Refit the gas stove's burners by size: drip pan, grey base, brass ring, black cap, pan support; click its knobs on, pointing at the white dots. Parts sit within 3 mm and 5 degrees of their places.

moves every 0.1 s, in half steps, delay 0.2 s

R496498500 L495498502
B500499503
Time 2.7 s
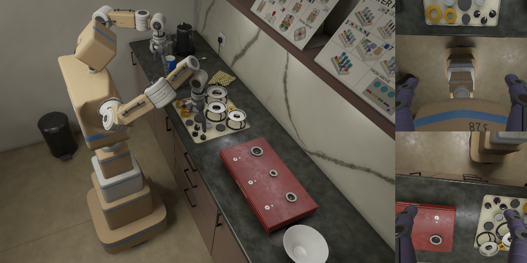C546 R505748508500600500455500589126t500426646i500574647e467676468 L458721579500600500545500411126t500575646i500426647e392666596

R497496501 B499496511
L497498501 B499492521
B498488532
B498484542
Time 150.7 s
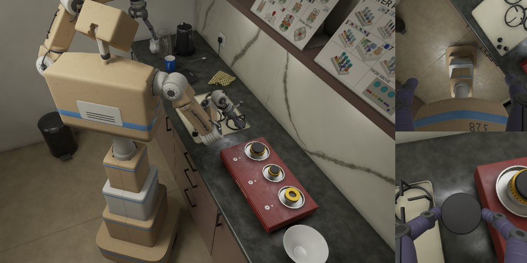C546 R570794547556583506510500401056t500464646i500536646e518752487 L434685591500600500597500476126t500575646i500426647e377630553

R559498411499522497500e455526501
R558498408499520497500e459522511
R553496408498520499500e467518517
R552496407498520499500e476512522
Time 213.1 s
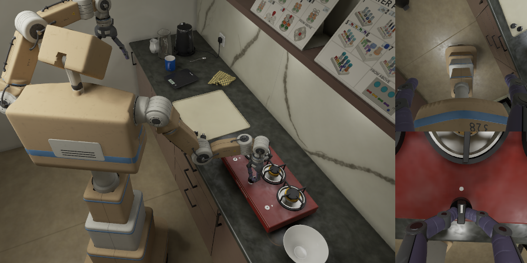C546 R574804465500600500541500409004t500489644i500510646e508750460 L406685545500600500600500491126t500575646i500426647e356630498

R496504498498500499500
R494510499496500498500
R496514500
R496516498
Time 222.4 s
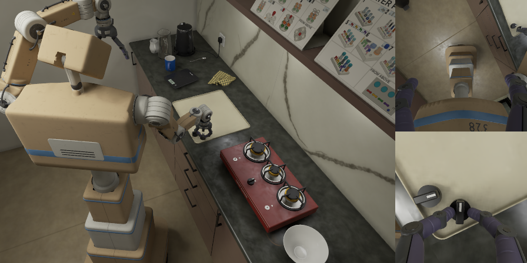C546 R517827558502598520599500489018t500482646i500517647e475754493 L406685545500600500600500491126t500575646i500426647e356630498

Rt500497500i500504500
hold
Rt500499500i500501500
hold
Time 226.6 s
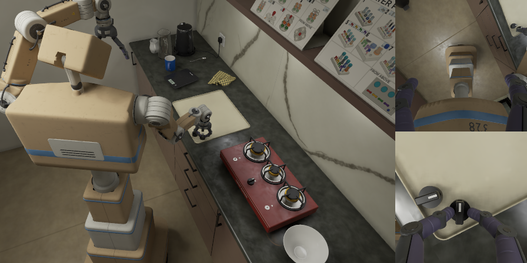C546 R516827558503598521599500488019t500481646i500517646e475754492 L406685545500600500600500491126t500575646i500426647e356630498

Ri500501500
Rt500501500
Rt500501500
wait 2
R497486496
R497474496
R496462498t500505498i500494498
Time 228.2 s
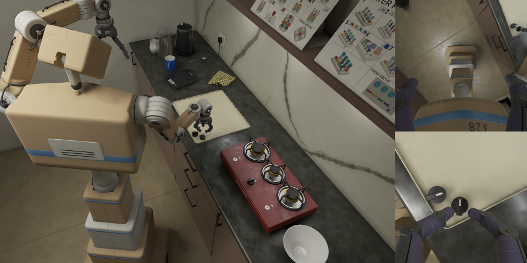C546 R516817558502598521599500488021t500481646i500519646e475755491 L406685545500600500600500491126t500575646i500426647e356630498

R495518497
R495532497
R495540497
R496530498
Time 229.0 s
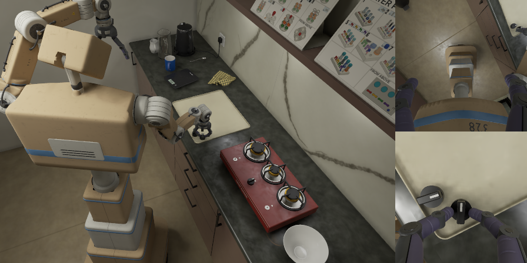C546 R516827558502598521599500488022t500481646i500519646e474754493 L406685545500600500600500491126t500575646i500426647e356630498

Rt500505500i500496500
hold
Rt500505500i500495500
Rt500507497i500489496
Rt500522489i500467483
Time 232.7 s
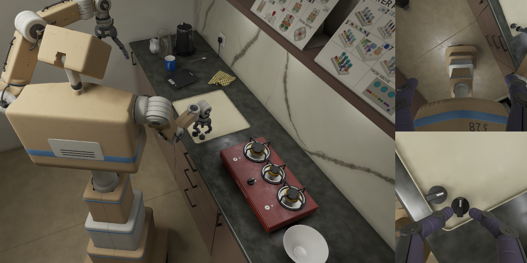C546 R515821558502598520599500488022t500480646i500519647e474755492 L406685545500600500600500491126t500575646i500426647e356630498

R496518498
R496506498
hold
R497496496
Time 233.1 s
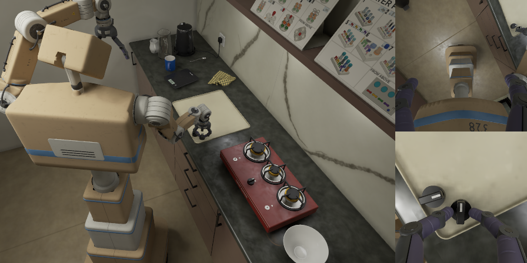C546 R515827558502598520599500489022t500480646i500519647e474754493 L406685545500600500600500491126t500575646i500426647e356630498

Rt500506500i500494500
hold
Rt500506500i500494500
Rt500508496i500488495
Rt500524488i500466481
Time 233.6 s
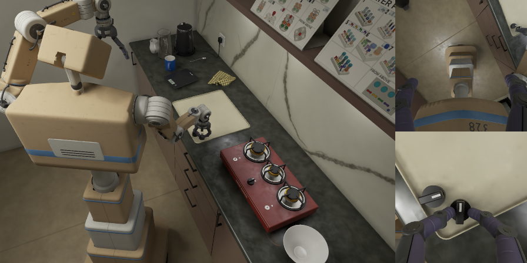C546 R515827558502598521599500489018t500483647i500518648e474754493 L406685545500600500600500491126t500575646i500426647e356630498

Rt500536476i500450462
Rt500540472i500446455
hold
hold
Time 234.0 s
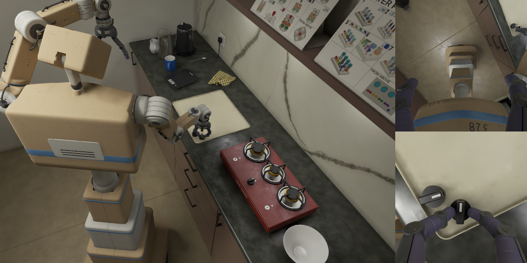C546 R515827558502598520599500489018t500483647i500518648e474754493 L406685545500600500600500491126t500575646i500426647e356630498

R499486497
R503474495501502498500i500446455
R510454485504508497500
R518440473505514498500
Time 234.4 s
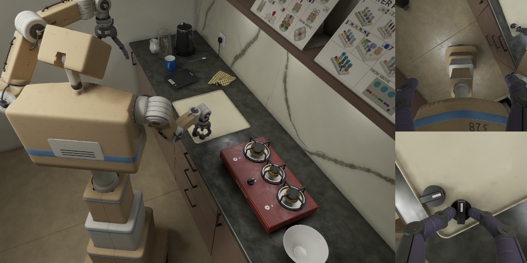C546 R516824558503598521599500488018t500484646i500519648e474755492 L406685545500600500600500491126t500575646i500426647e356630498

R534438458506522496500
R549442446507528495500
R552452439509532495500
R553462437508534497500
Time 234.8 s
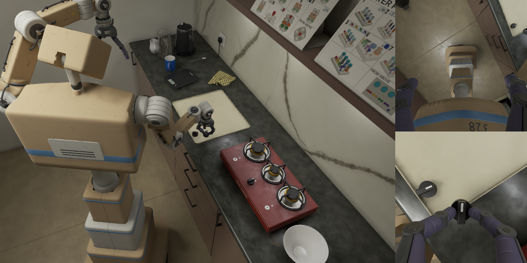C546 R523812549509596525596498473018t500484646i500519648e474758484 L406685545500600500600500491126t500575646i500426647e356630498

R551470436506534496500
R551474436504534497500
R549476435501536498500
R547476436500536500500
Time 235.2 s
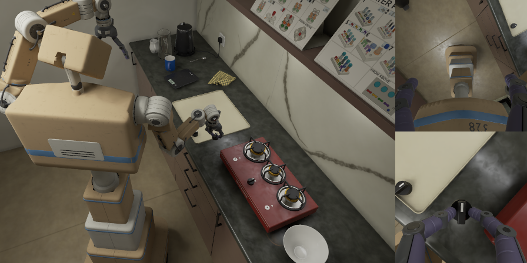C546 R535805536518595527586498449018t500484646i500519648e476760477 L406685545500600500600500491126t500575646i500426647e356630498

R545478435499534502500
R544478432497534505500
R543480434495534506500
R541482433495534506500
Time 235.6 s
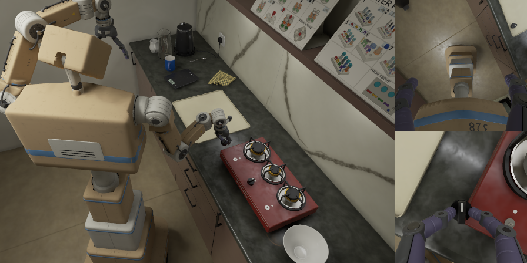C546 R546801522522595521570500428018t500484646i500519648e482760470 L406685545500600500600500491126t500575646i500426647e356630498

R538488436497534507500e531492482
R535496441496530509500e525492490
R528506451495524506500
R521514461496520505500
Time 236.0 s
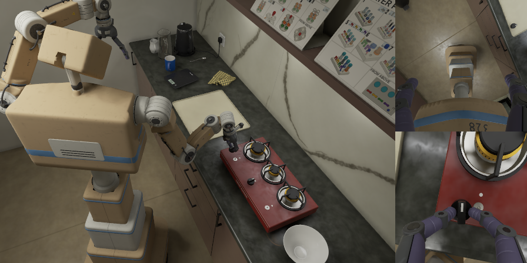C546 R555799508521597512550501413018t500484646i500519648e490759466 L406685545500600500600500491126t500575646i500426647e356630498

R512516475498512504500
R503514488499504502500
R497506496
hold
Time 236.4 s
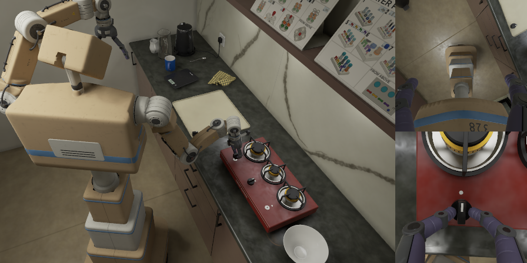C546 R558803502518598509541500409018t500484646i500519648e491758467 L406685545500600500600500491126t500575646i500426647e356630498

hold
hold
R497502501496502498500
R494510504493502497500
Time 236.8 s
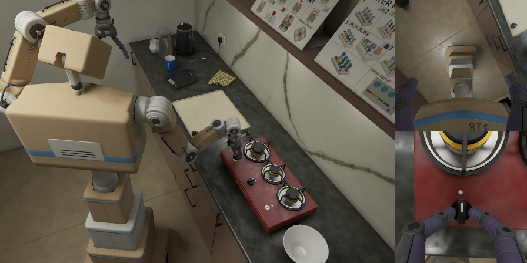C546 R558804502519598509541500409018t500484646i500519648e491759466 L406685545500600500600500491126t500575646i500426647e356630498

R495514502
R496518500
R496520498500500500500
R499518497
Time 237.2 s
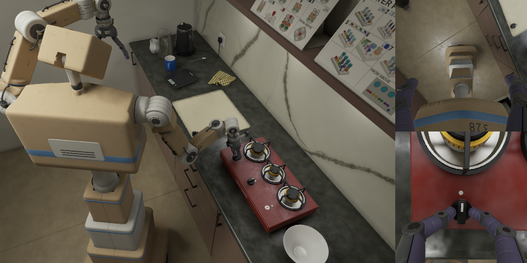C546 R557807503520598505540496409018t500484646i500519648e490759467 L406685545500600500600500491126t500575646i500426647e356630498

R497520496
R497526496
hold
hold
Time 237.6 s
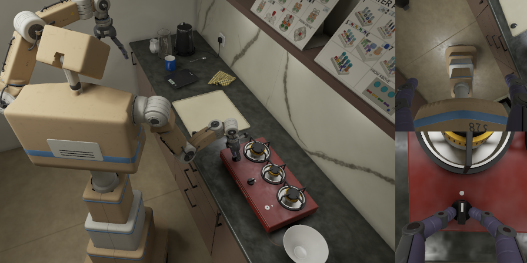C546 R557809503522598505540496409018t500485645i500519648e489759468 L405685545500600500600500491126t500575646i500426647e356630498

R499524497
hold
Rt500537475
R500516496
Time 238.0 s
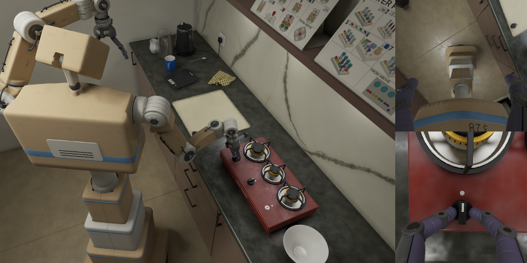C546 R557809503522597505540495409018t500485645i500520648e490759468 L405685545500600500600500491126t500575646i500426647e356631499

R500508496
R500500496
R499494497
R497494496
hold
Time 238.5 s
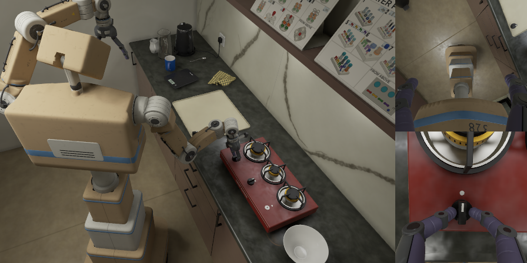C546 R557809503520598504540495409018t500485645i500519648e490759467 L406685545500600500600500491126t500575646i500426647e356631499

hold
hold
R499492497
hold
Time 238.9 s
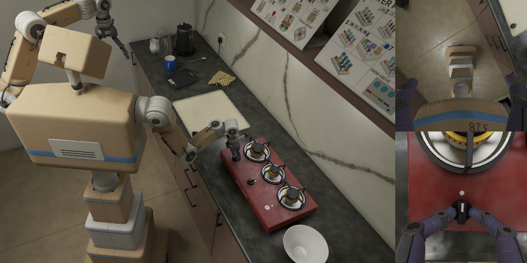C546 R557809503520598504540496409018t500485645i500519648e490759467 L406685545500600500600500491126t500575646i500426647e356630498

hold
R499494497
R499496497i500445456
Rt500530483i500454469
Rt500512495i500477489
Rt500498500i500497498
Rt500496501i500500499
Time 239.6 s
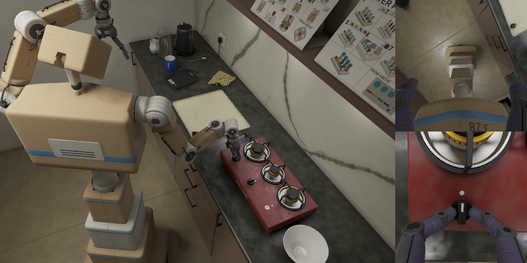C546 R557809503520598504540496409018t500485645i500519648e490759467 L406685545500600500600500491126t500575646i500426647e356630498

Rt500496501i500500499
Rt500496501i500501499
Rt500498500
hold
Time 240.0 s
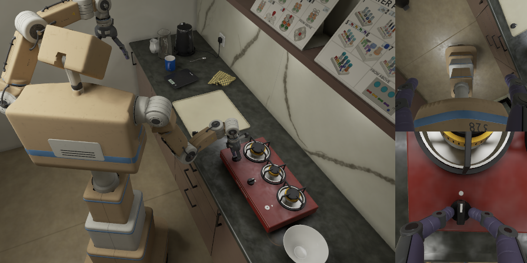C546 R558808503520598505540496409022t500481646i500519647e490759467 L406685545500600500600500491126t500575646i500426647e356630498

Rt500501500
Rt500501500
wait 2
R496484498
R495470502
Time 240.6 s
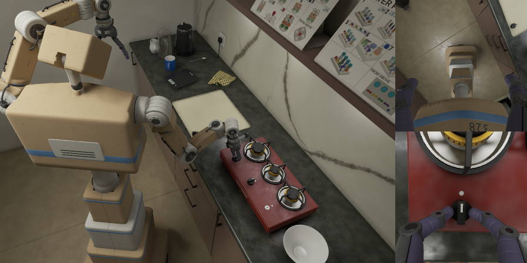C546 R558808503520598505540496409022t500480646i500519646e490759467 L406685545500600500600500491126t500575646i500426647e356630498

R487456514502502496500
R474450530504502495500
R458460551505502494500
R444480569509504491500
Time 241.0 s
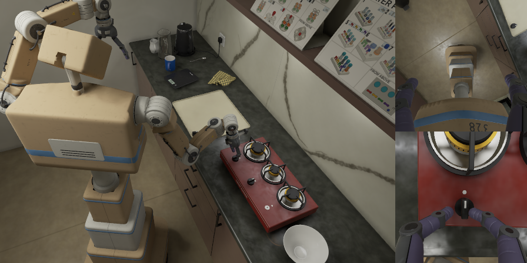C546 R555801506523597506540497408022t500480646i500519646e493758463 L406685545500600500600500491126t500575646i500426647e356630498

R437500580511506492500
R431514582512504494500
R432522580512504497500
R429526581511506501500
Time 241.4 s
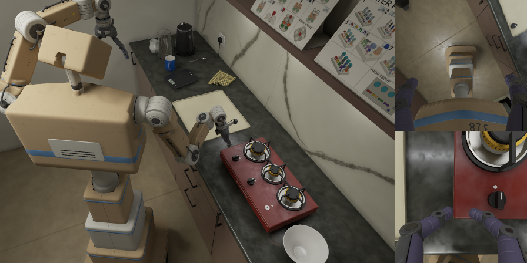C546 R543800523529595511536500407022t500480646i500519646e492758464 L406685545500600500600500491126t500575646i500426647e356630498

R429526577507506503500
R430526575505504504500
R428526576501504507500
R426526575498506508500
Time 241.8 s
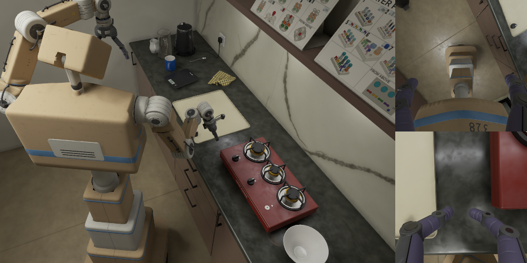C546 R528807541528595515532505405022t500480646i500519646e486759475 L406685545500600500600500491126t500575646i500426647e356630498

R425524572496506509500
R427522567494506508500
R437520556493506505500
R450514543494506504500
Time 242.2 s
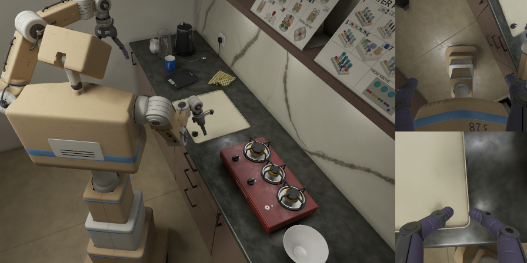C546 R512814557522597510527503404022t500480646i500519646e478754492 L406685545500600500600500491126t500575646i500426647e356630498

R464508529496504505500
R479502516
R488500506
hold
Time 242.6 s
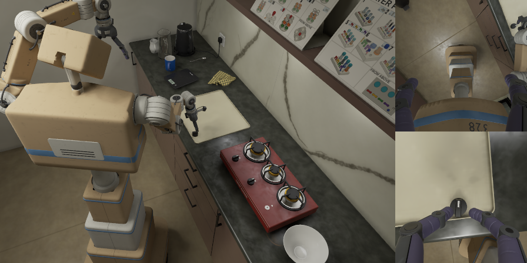C546 R504817565520598505524500403022t500480646i500519646e473749501 L406685545500600500600500491126t500575646i500426647e356630498

hold
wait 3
R500494496
hold
hold
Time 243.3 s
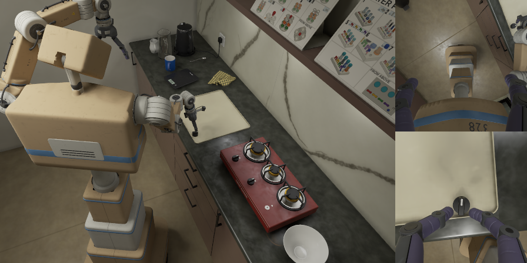C546 R504817565520598505525500403022t500480646i500519646e473749501 L406685545500600500600500491126t500575646i500426647e356630498

R499496497
hold
R499498497
R497506496498502499500
R496516498
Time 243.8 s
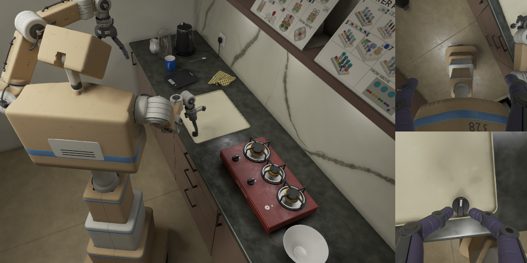C546 R505817565520598505524500403022t500480646i500519646e473749501 L406685545500600500600500491126t500575646i500426647e356630498

R498530499
R496538498
R495530497
R497518496
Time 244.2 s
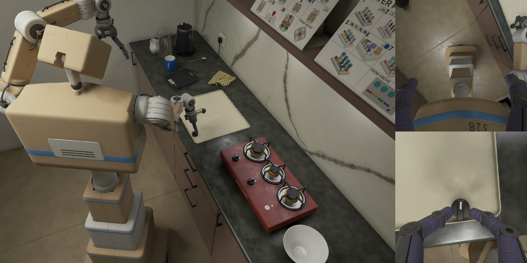C546 R504824565520598504524499403022t500480646i500519646e471747504 L406685545500600500600500491126t500575646i500426647e356630498

R497506496
hold
hold
Rt500506500i500496500
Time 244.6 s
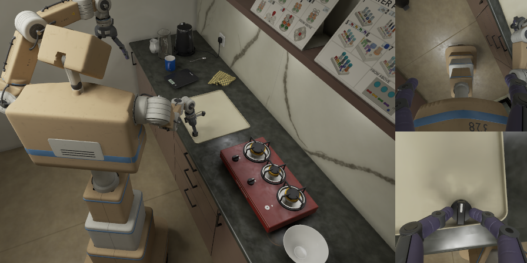C546 R504827565520598504524499403022t500480646i500519646e471747504 L406685545500600500600500491126t500575646i500426647e356630498

hold
R499496497i500496500
Rt500508496i500489496
Rt500523488i500467483
Rt500535477i500451465
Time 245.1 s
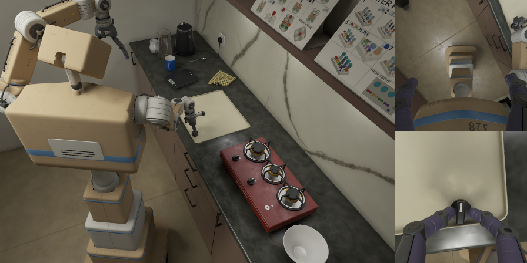C546 R504827565520598504524499403018t500484647i500519647e471747504 L406685545500600500600500491126t500575646i500426647e356630498

Rt500539473i500447458
hold
hold
Rt500536477i500450463
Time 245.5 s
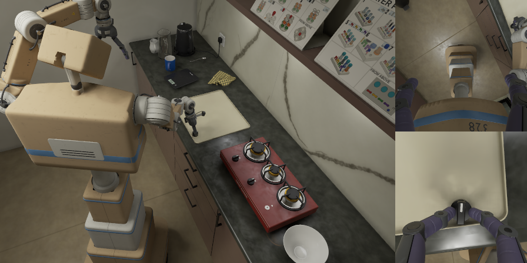C546 R504827565520598504524499403018t500484646i500519647e471747504 L406685545500600500600500491126t500575646i500426647e356630498

Rt500521489i500466482
Rt500503498i500491496
Rt500495500i500501499
Rt500495500
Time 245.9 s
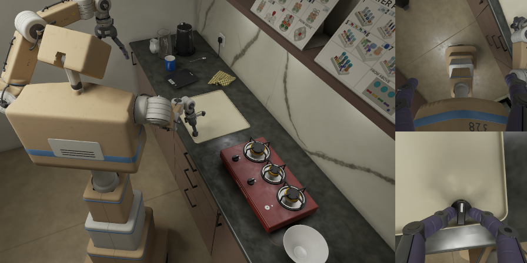C546 R504827565520598504524499403018t500484646i500519647e471747504 L406685545500600500600500491126t500575646i500426647e356630498

Rt500496500i500503500
hold
Rt500500501i500501500
Rt500501500
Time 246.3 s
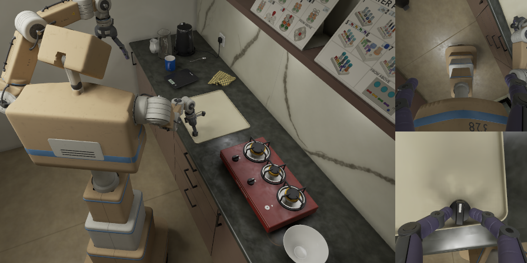C546 R504827565520598504524499403025t500479646i500520646e471747504 L406685545500600500600500491126t500575646i500426647e356630498

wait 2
R497486496
R499474497
R500460496t500505498i500493498
R500452496t500501500i500500501e512506490
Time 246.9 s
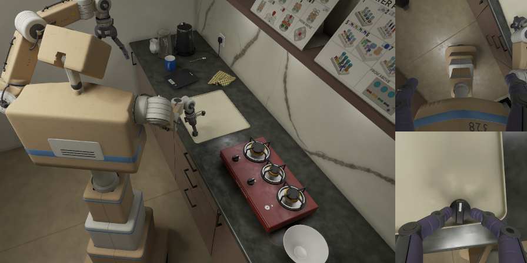C546 R504825565520598504524500403024t500480646i500520646e471747503 L406685545500600500600500491126t500575646i500426647e356630498

R497460496t500507498i500490497
R497474496500500500500t500499501i500501501
R499484497t500498501i500502501
hold
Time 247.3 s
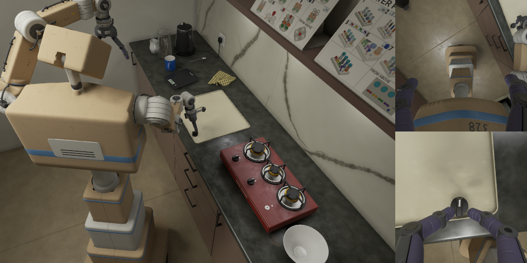C546 R504817564520598505524500403013t500485645i500514645e473749501 L406685545500600500600500491126t500575646i500426647e356630498

hold
R496506500
R495518502
R496530500
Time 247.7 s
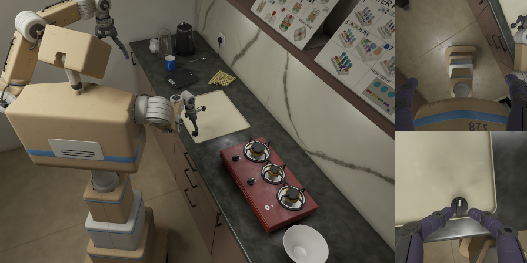C546 R504818565520598505524500403021t500481646i500519647e473749501 L406685545500600500600500491126t500575646i500426647e356630498

R496538498
R496532498502502501500
R496518498
R497506496
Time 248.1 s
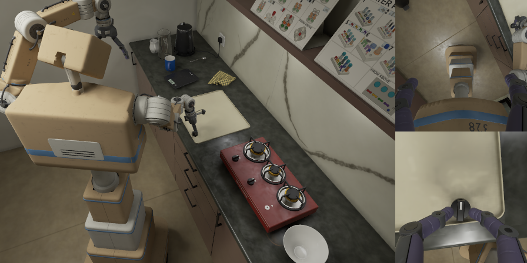C546 R504826565520598504523500403021t500481646i500519647e471747504 L406685545500600500600500491126t500575646i500426647e356630498

hold
hold
R499494497t500505500i500495500
hold
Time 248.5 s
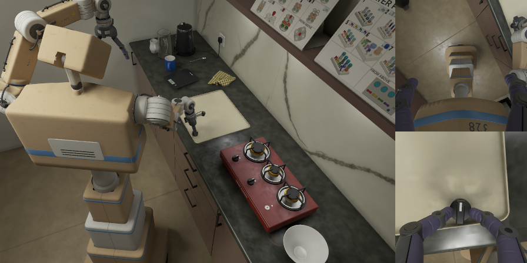C546 R504827565520598505523500403022t500481646i500519647e471747504 L406685545500600500600500491126t500575646i500426647e356630498

Rt500505500i500494500
Rt500508497i500488495
Rt500523488i500466481
Rt500536477i500451463
Rt500539473i500447456
hold
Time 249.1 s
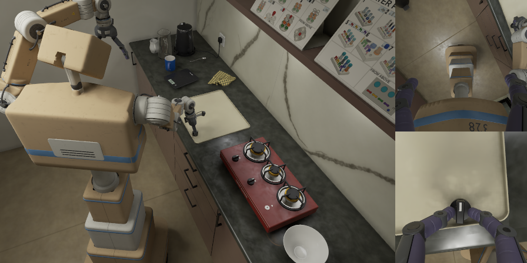C546 R504827565520598505523500403018t500483647i500518648e471747504 L406685545500600500600500491126t500575646i500426647e356630498

hold
R499484497
R499468497
R499444497
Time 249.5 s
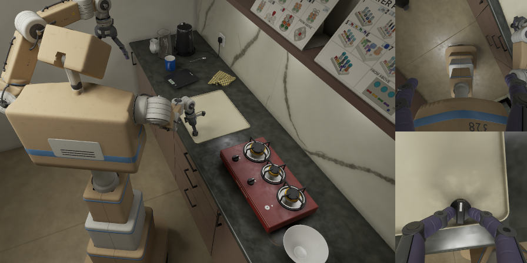C546 R504826565520598505523500403018t500483646i500518648e471747504 L406685545500600500600500491126t500575646i500426647e356630498

R501422494
R511410486501498498500
R525408472504498497500
R544424455505498498500
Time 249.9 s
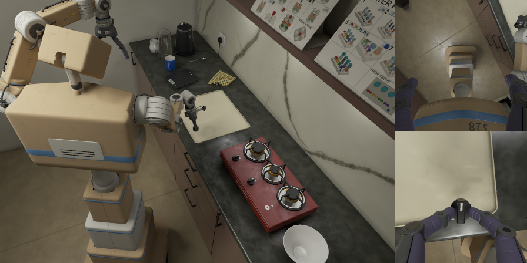C546 R506811564520598506523501403018t500484646i500518648e475749500 L406685545500600500600500491126t500575646i500426647e356630498

R561444438506498496500
R573460427507498495500
R575476423506498492500
R575486423507498490500
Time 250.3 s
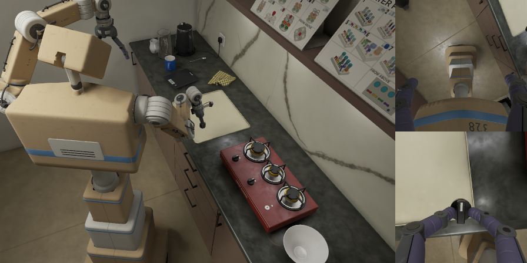C546 R518799552523597512525506403018t500484646i500518648e492752487 L406685545500600500600500491126t500575646i500426647e356630498

R576492421505500489500
R572496421503500490500
R570496420503500490500
R570496416500500491500
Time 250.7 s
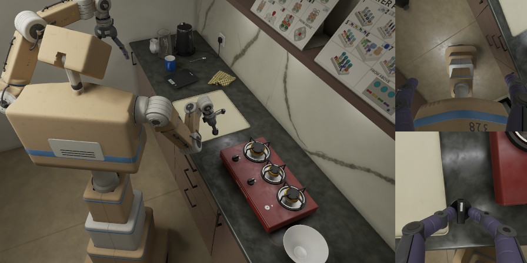C546 R535797536529594517527509404018t500484646i500518648e496755472 L406685545500600500600500491126t500575646i500426647e356630498

R569496413498500490500
R564496413498500490500
R561496412495500491500
R558496408495498493500
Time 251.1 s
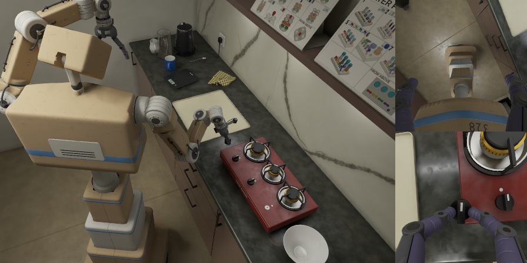C546 R550797518535592517528508404018t500484646i500518648e491759465 L406685545500600500600500491126t500575646i500426647e356630498

R554496411494498495500
R553496408493498497500
R550496406491498500500
R546496405491498500500
